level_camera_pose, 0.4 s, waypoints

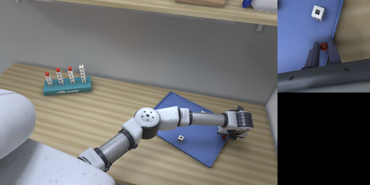R 415 838 622, 8 91 40, 98 0 -20, 19. Base. Camera 867, 1 68 73, 100 -2 0
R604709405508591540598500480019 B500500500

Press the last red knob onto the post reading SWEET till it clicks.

R603700406508591540598500480000
